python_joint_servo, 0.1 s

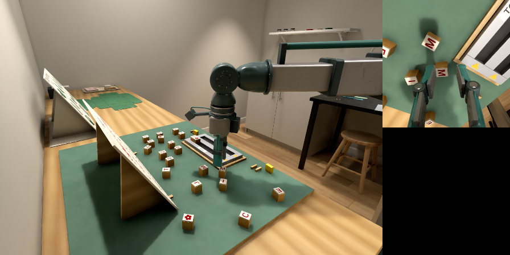R joints 40 88 87 110 0 -89 16, 552 -424 66, 0 0 -100, -83 -56 0, 32. Torso joints 641. Base. Camera 899 -44 370, -51 -77 -38, -83 55 -1
arm.servo_j([0.700, 1.544, 0.087, 0.110, -0.005, -1.545, 0.276])
arm.gripper.move(0.032)
torso.move(0.641)
base.move(0.000, 0.000, 0.000)

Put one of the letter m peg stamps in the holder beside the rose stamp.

arm.servo_j([0.687, 1.536, 0.085, 0.107, 0.003, -1.535, 0.254])
